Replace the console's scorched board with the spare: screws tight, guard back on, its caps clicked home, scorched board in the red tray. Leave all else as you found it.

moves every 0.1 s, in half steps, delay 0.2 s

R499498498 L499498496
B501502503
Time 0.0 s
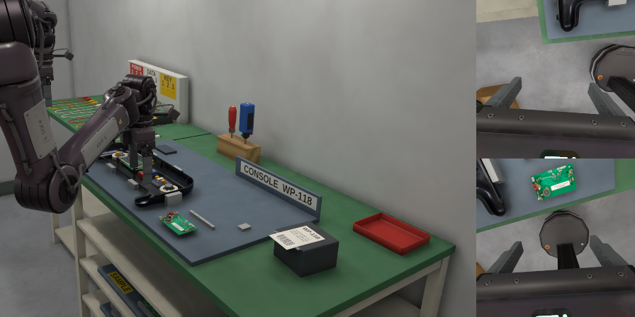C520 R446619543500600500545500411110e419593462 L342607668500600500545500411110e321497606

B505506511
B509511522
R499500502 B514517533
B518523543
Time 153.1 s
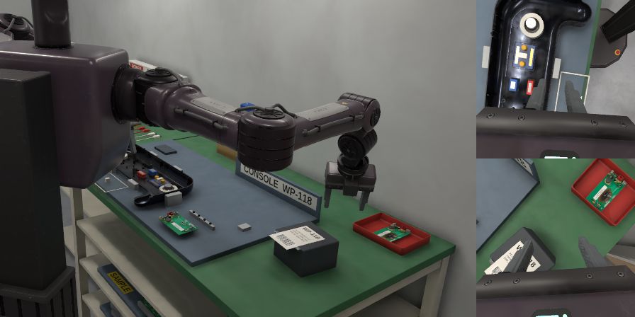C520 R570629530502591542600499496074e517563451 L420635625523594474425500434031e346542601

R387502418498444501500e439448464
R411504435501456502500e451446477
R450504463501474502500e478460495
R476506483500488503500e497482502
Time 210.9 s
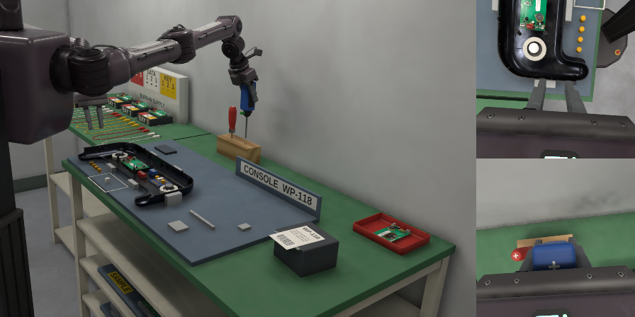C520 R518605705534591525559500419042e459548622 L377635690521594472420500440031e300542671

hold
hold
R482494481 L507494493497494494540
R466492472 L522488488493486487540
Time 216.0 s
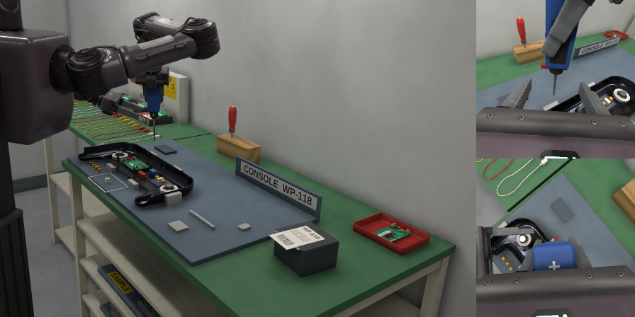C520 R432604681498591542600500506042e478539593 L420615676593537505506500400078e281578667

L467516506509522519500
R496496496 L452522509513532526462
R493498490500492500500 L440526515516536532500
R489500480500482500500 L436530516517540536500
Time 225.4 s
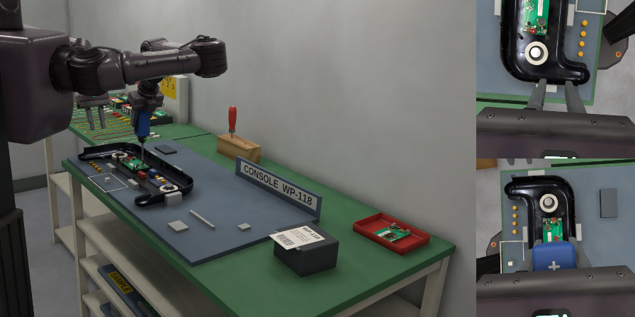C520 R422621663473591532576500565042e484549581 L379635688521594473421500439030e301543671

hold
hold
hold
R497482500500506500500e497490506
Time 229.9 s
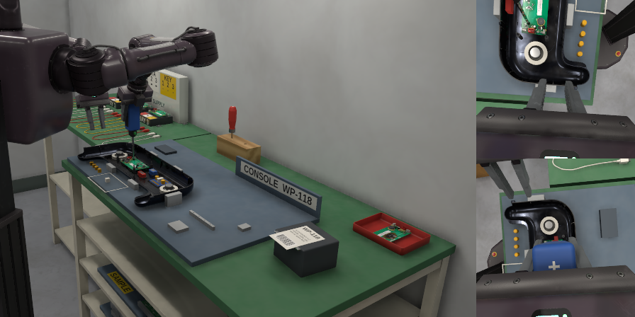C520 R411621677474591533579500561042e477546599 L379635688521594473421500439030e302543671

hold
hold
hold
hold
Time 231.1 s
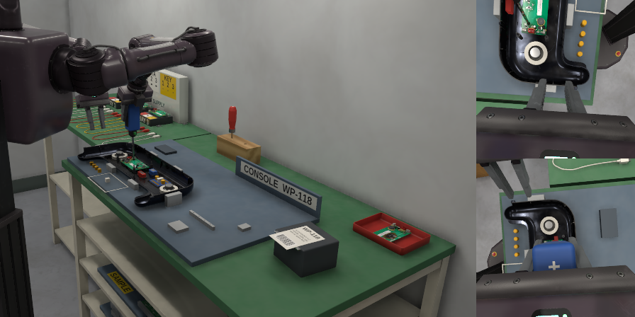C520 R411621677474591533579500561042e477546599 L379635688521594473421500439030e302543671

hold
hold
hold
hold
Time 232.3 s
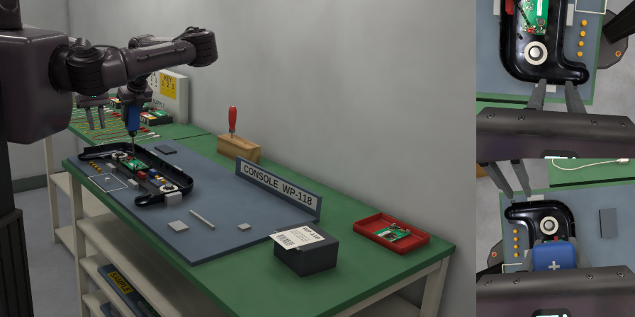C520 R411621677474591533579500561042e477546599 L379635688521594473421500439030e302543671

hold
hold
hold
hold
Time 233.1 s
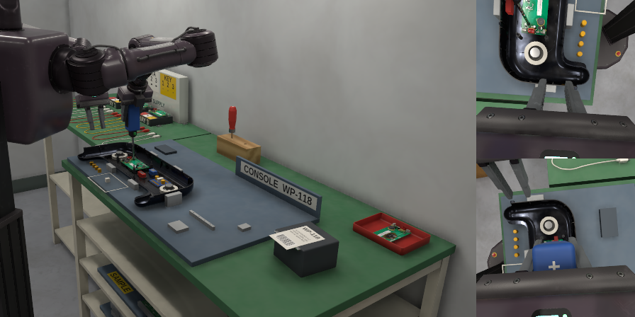C520 R411621677475591533579500561042e477546599 L379635688521594473421500439030e302543671

hold
hold
hold
hold
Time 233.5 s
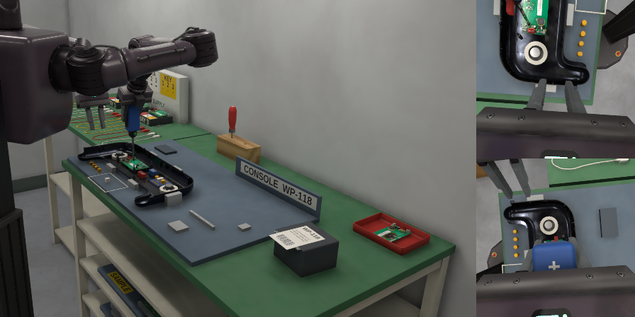C520 R411621677475591533579500561042e477546599 L379635688521594473421500439030e302543671

hold
R497516497
hold
hold
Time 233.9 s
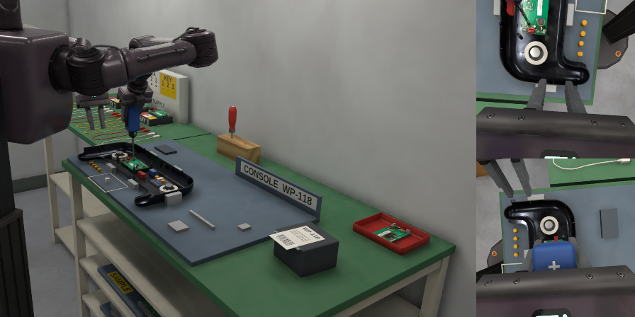C520 R411621677474591532578500562042e477546599 L379635688521594473421500439030e302543671

hold
hold
hold
hold
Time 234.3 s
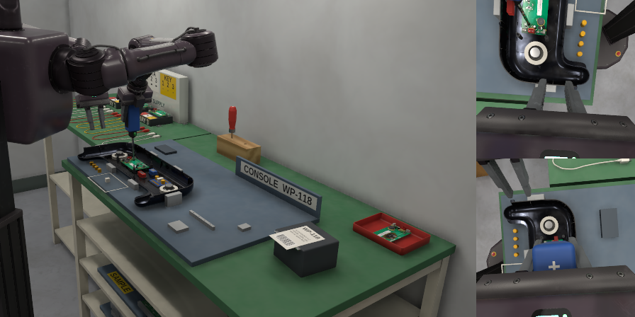C520 R411621677475591533579500562042e477546600 L379635688521594473421500439030e302543671

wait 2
R499506499
R499498499
R499496499501502501500
R497496497501500501500
R497494497501498501500
R497492497
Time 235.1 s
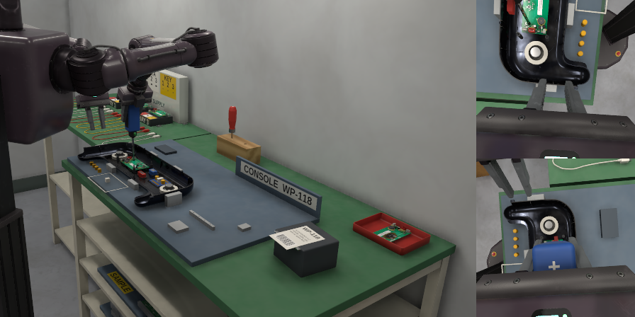C520 R411621677474591533579500562042e477546599 L379635688521594473421500439030e302543671

R496488498500498500500
R496484498
hold
hold
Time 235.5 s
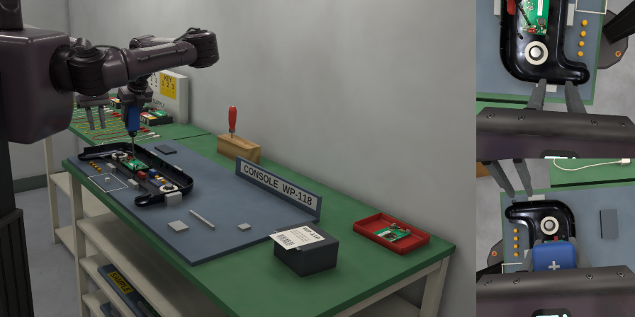C520 R411620677473591533578500563042e477546599 L379635688521594473421500439030e301543671

R500496497
hold
hold
R497498497
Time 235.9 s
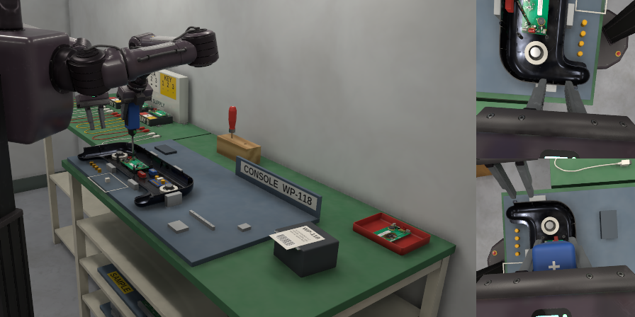C520 R411619677473591532578500563042e477545599 L379635688521594473421500439030e301543671

R494490497501502499500
R493476495501504499500e494484503
R479472486500504500500
R457486474
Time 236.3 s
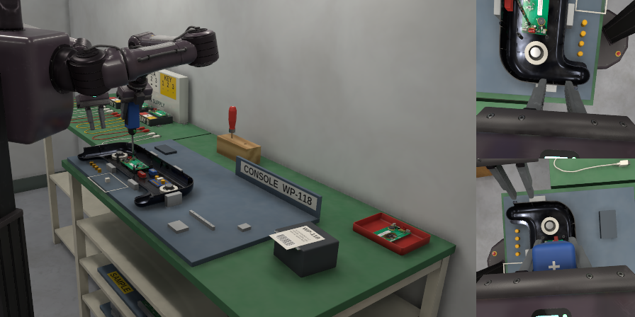C520 R410618677474591533578500562042e477545599 L379635688521594473421500439030e302543671

R454500474500502500500
R472510485
R489510494
R497506497
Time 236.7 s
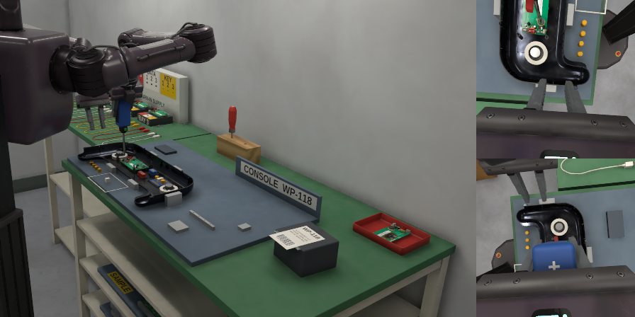C520 R403616673475591534580500561042e476543600 L379635688521594473421500439030e301543671

hold
hold
hold
hold
hold
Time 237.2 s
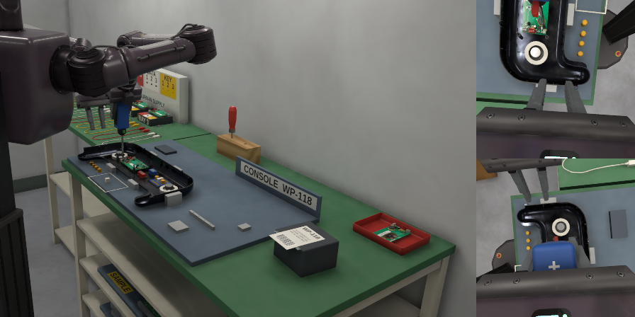C520 R402618673475591534580500561042e475544601 L379635688521594473421500439030e302543671

R500498497
R500500497
R500504497
R499508499
R497514500
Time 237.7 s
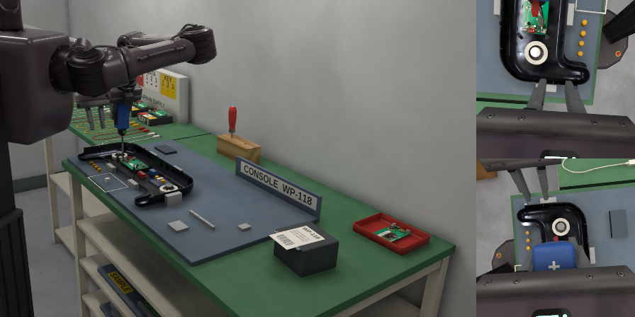C520 R403619673475591534580500561042e475544601 L379635688521594473421500439030e301543671

R496516498
R497514497
R499514499
hold
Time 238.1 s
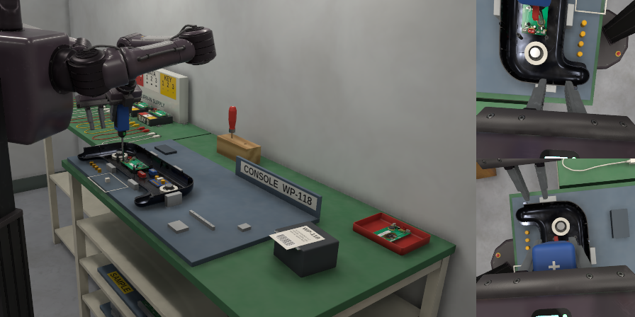C520 R402620673475591533580499561042e475544602 L379635688521594473421500439030e302543671

hold
R499514499
R499516499
hold
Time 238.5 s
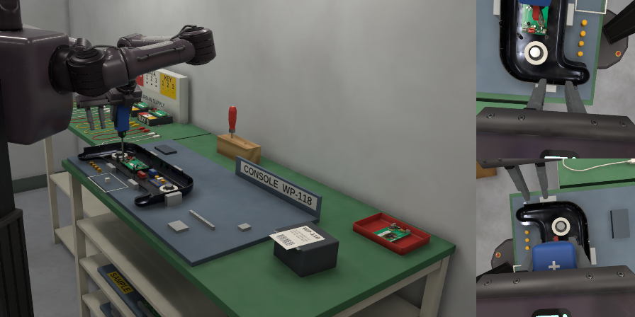C520 R402620673475591533579500561042e475545602 L379635688521594473421500439030e302543671

hold
R499518499
hold
hold
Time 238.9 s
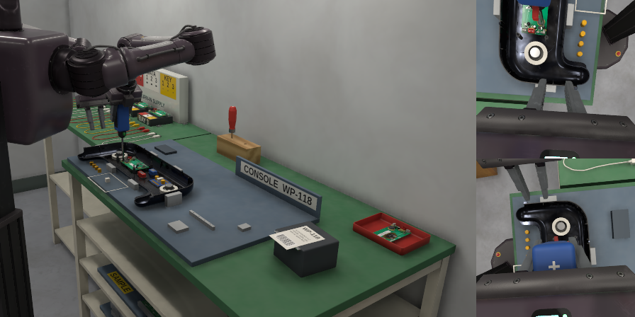C520 R402620673474591533579500561042e475545602 L379635688521594473421500439030e302543671

hold
hold
hold
R497518497
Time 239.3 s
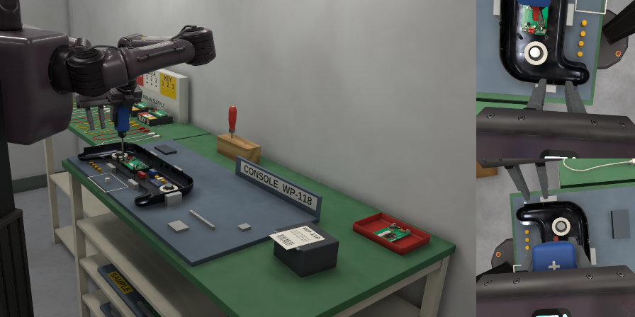C520 R403621673474591533579500562042e475545602 L379635688521594473421500439030e302543671

hold
hold
hold
R499518499
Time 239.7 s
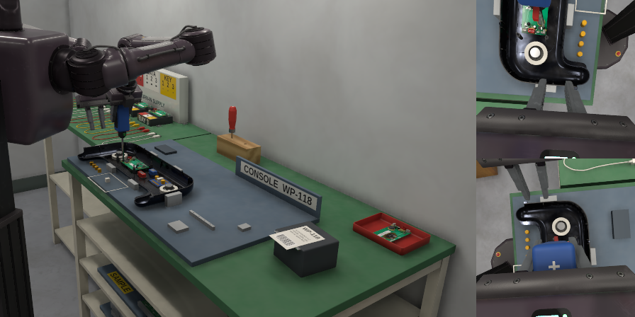C520 R402621673474591533579500562042e475545602 L379635688521594473421500439030e302543671

hold
hold
hold
hold
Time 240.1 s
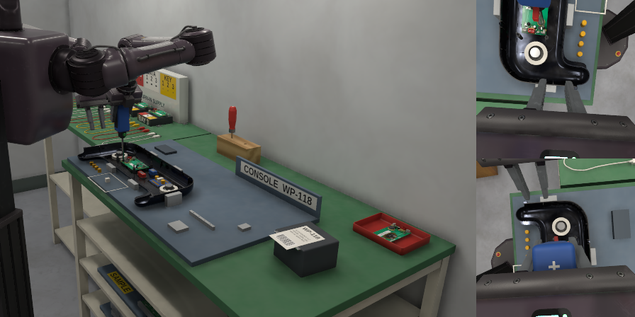C520 R403621673474591533579500562042e475545602 L379635688521594473421500439030e302543671

hold
R497516497
R497516497
hold
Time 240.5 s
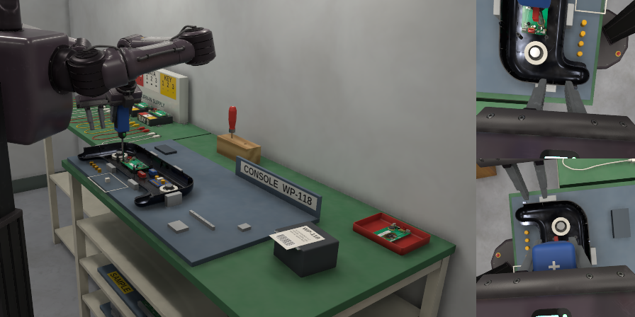C520 R402621673475591533580500561042e475545602 L379635688521594473421500439030e302543671

R499516499
hold
hold
hold
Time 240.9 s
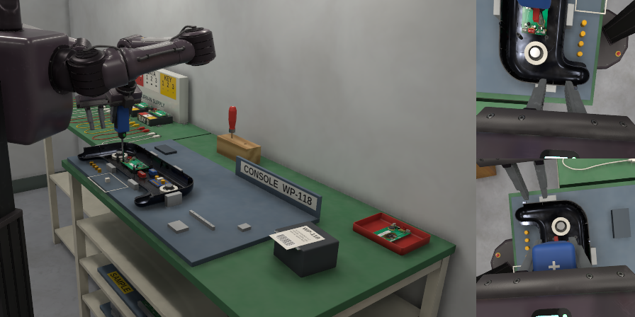C520 R402621673475591533580500561042e475545602 L379635688521594473421500439030e302543671

hold
R497516497
hold
hold
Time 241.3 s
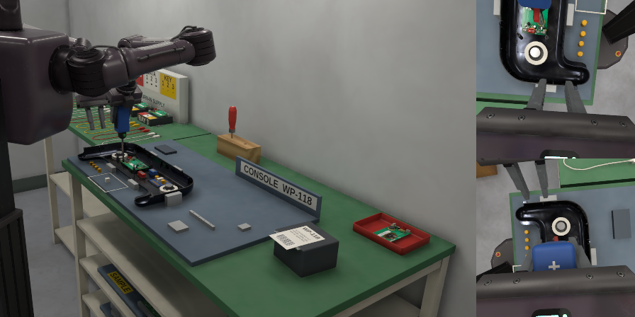C520 R402621673474591532579500562042e475545602 L379635688521594473421500439030e302543671

R499506499
R500498497501502501500
R500496497501500501500
hold
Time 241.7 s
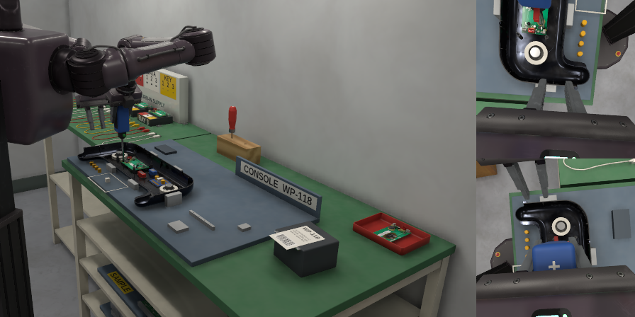C520 R402621673475591533579500562042e475545602 L379635688521594473421500439030e302543671

R497494497503498500500
R497492497
R497488497500498500500
R497484500
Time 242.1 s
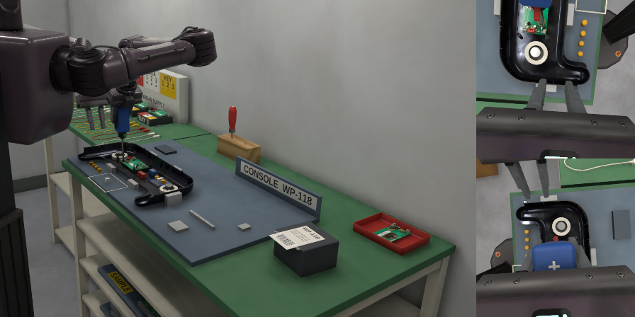C520 R403621673474591533578500563042e476546601 L379635688521594473421500439030e301543671

R499490499e497490503
hold
hold
hold
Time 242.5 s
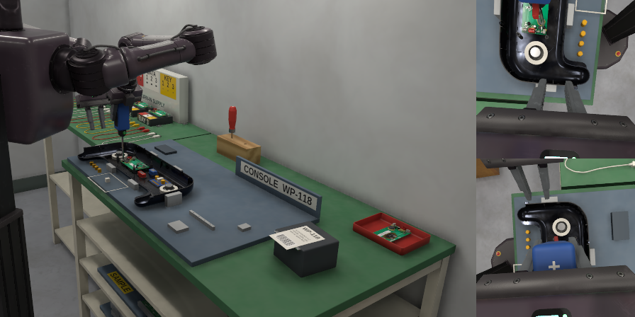C520 R402619673473591533578500563042e476544601 L379635688521594473421500439030e301543671

hold
hold
hold
R500498497
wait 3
R499484496501502499500
R502474493501504499500
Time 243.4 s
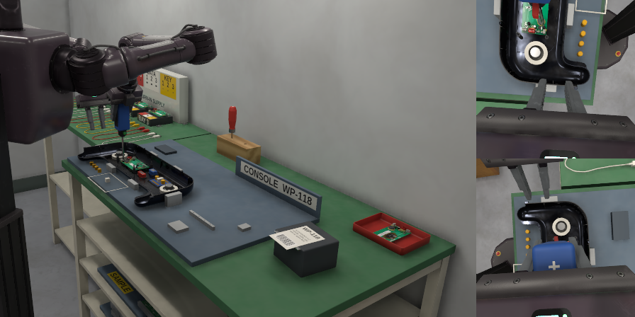C520 R403620673473591532578500563042e476544601 L379635688521594473421500439030e302543671

R519478477500504500500
R537486458
R547492445
R549496444
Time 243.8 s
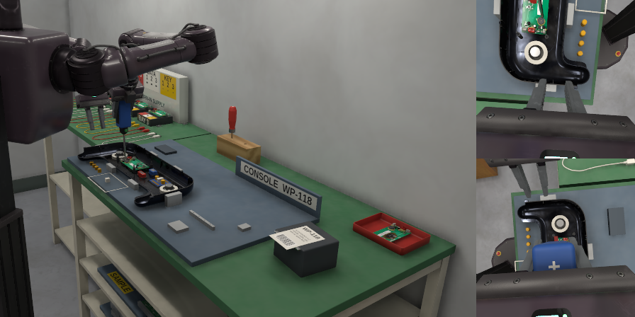C520 R406616669475591533579500561042e477543598 L379635688521594473421500439030e302543671

R541502453
R530504464
R515508481
R503510492
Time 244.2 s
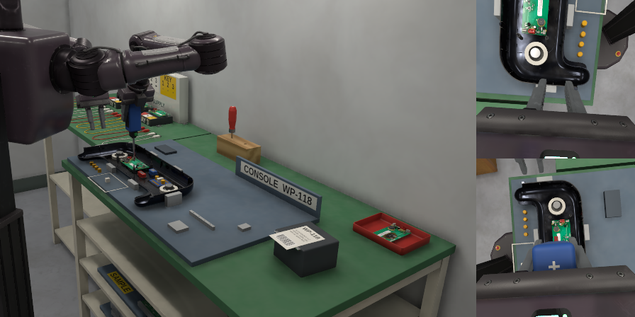C520 R416616659474591534579500561042e483547582 L379635688521594473421500439030e302543671

R499506499
hold
hold
R497496497
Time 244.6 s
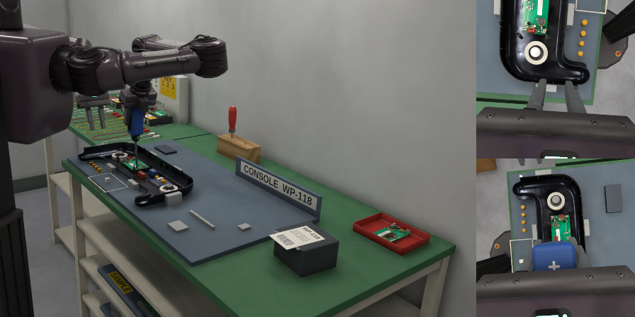C520 R418618657474591533579500561042e484549579 L379635688521594473421500439030e302543671

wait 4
R496496498
hold
hold
hold
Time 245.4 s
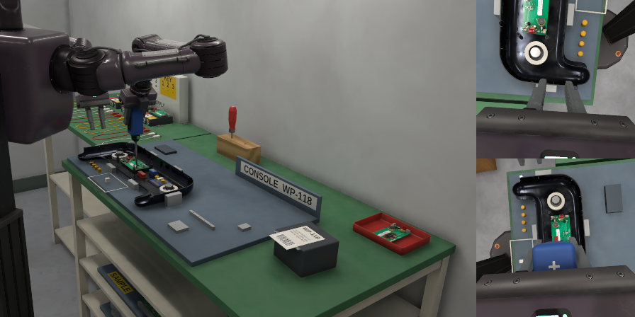C520 R417618657474591533579500561042e484549579 L379635688521594473421500439030e302543671

R499498499
R499500499500502500500
R499504499
R497508497e498496504
R496512498
R497516500
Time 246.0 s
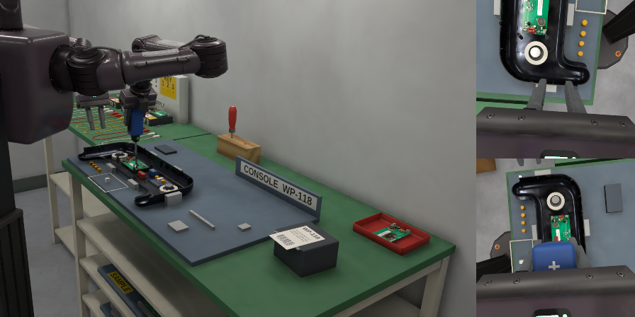C520 R417619657474591533580500561042e484549579 L379635688521594473421500439030e302543671

R497514500
hold
hold
hold
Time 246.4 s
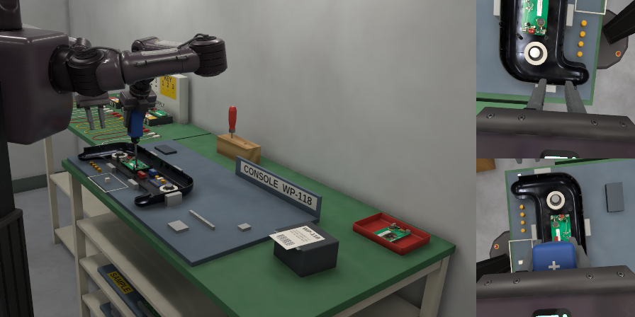C520 R417620657475591533580500561042e484548580 L379635688521594473421500439030e302543671

R499514499
R499516499
hold
hold
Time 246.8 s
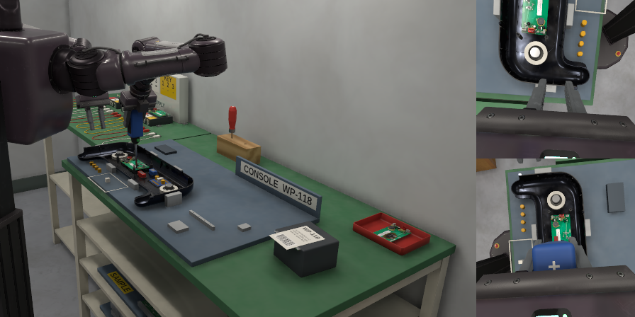C520 R417620657474591533579500561042e484548580 L379635688521594473421500439030e302543671

hold
R496516498
hold
hold
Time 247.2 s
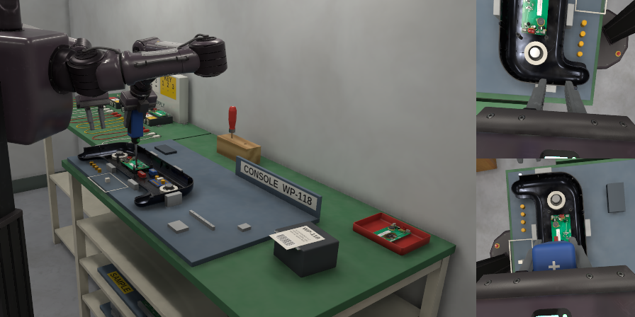C520 R417620657474591533579501562042e484549580 L379635688521594473421500439030e302543671

R497516497
hold
hold
R496516498
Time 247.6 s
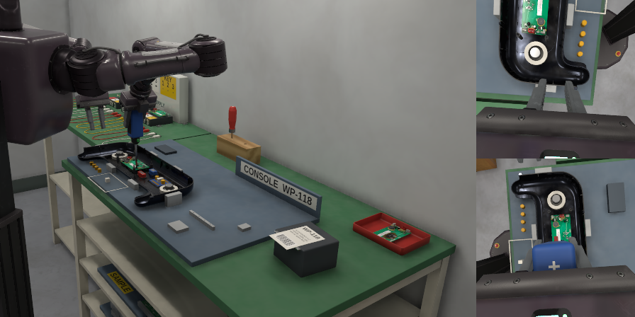C520 R417621657474591532579500562042e484549580 L379635688521594473421500439030e302543671

hold
R497516500
hold
hold
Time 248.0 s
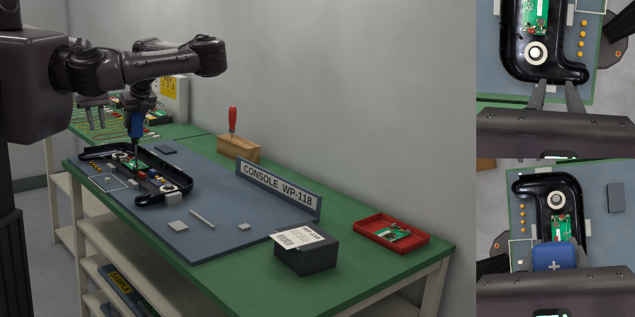C520 R417621657474591533579500562042e484549580 L379635688521594473421500439030e302543671

R497516497
hold
hold
hold
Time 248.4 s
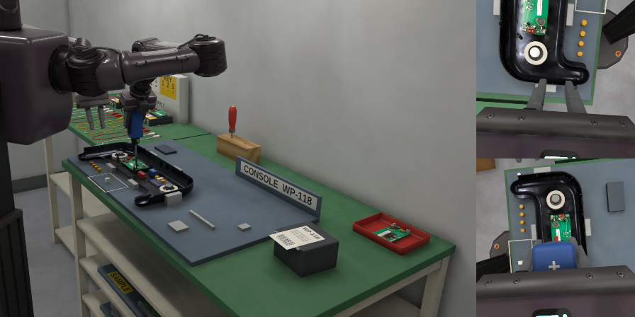C520 R417621658475591533580500561042e484549580 L379635688521594473421500439030e302543671

hold
R496516498
hold
hold
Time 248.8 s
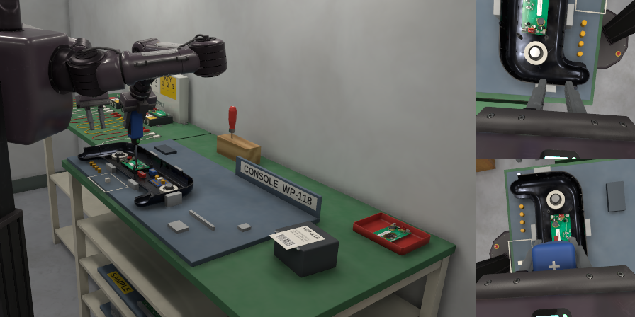C520 R417621657475591533580500561042e484549580 L379635688521594473421500439030e302543671

R499514499
hold
hold
hold
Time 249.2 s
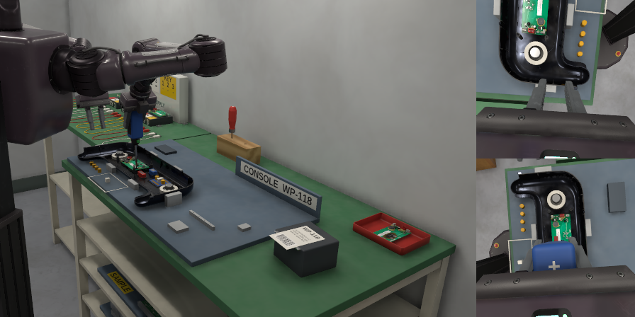C520 R417621658474591532579500562042e484549581 L379635688521594473421500439030e302543671

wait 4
R499506499
R499498499
R497496497503500500500
R497494497503498500500
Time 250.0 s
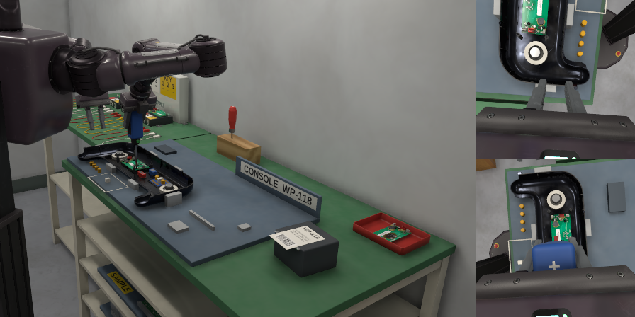C520 R417621657474591533579500561042e484549580 L379635688521594473421500439030e302543671

hold
R497492497501498499500
R496486498
R499484499500498500500
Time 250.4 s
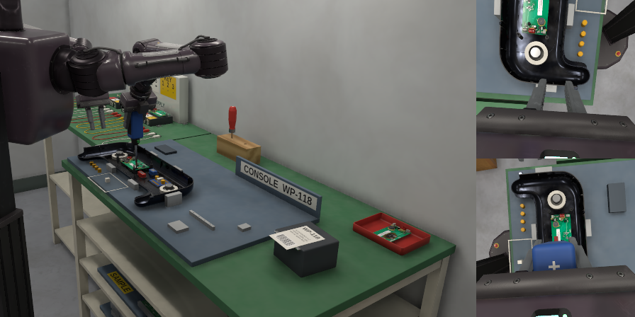C520 R417621657474591533578500562042e484549579 L379635688521594473421500439030e302543671

hold
R499496499
hold
hold
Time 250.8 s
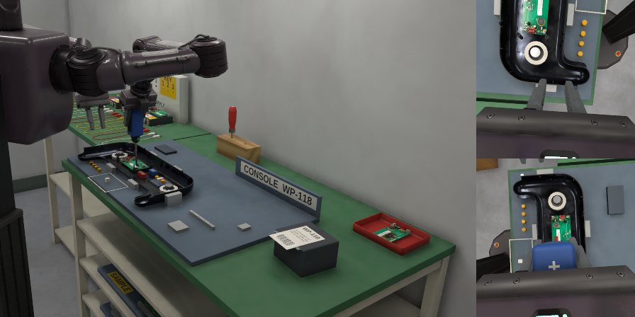C520 R417619657473591533577500563042e484549579 L379635688521594473421500439030e302543671

R499492501500504500500
R500486506500506500500
R504490513
R505500517
R504506510
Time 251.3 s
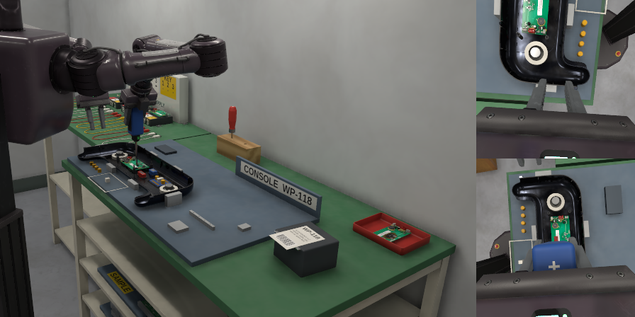C520 R418618658474591533579500561042e484548580 L379635688521594473421500439030e302543671

R501506501
R499502499501502499500
hold
R497496497500500500500
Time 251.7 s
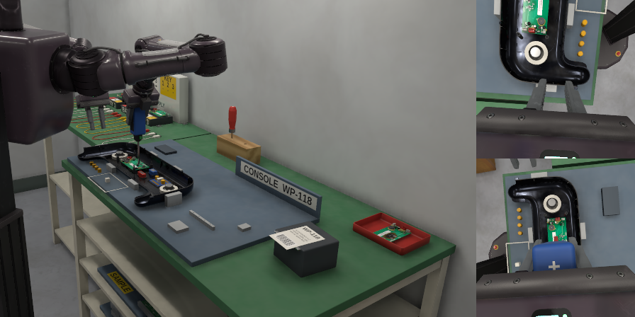C520 R419619661474591533579500561042e484548581 L379635688521594473421500439030e302543671

hold
hold
R497502497
R496506498
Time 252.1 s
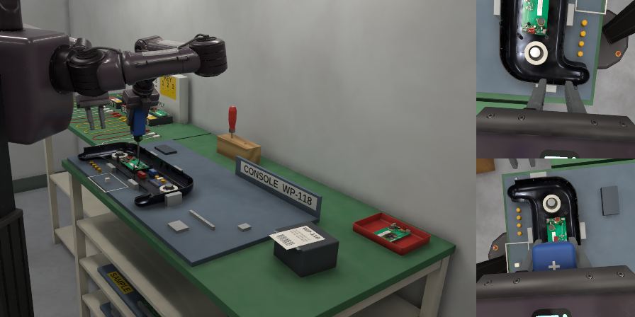C520 R419620661474591534579500561042e484549581 L379635688521594473421500439030e302543671

R494504503
R491498505
R488496505
R488496505
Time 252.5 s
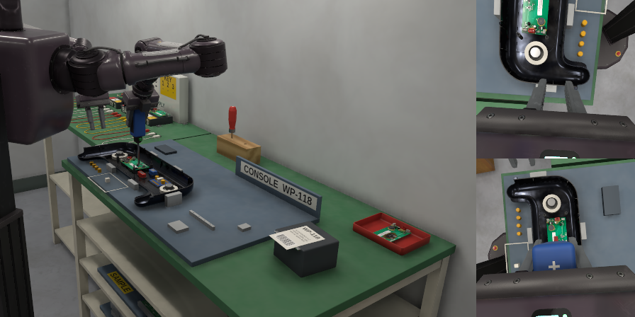C520 R419621661474591534579500561042e484549582 L379635688521594473421500439030e302543671

R491492505
R496486501
R504478499
R513474499e499486493
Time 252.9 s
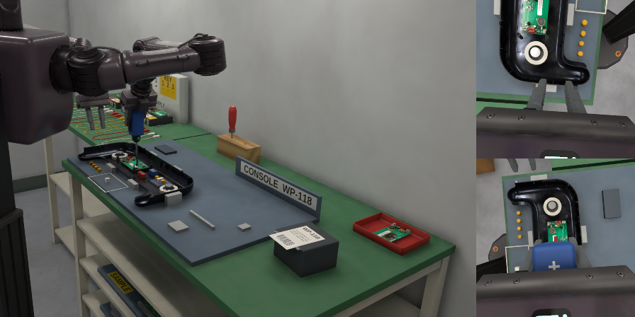C520 R417620663474591534579500561042e483548584 L379635688521594473421500439030e302543671

R516474499
R514480501
R508488500
R500494500
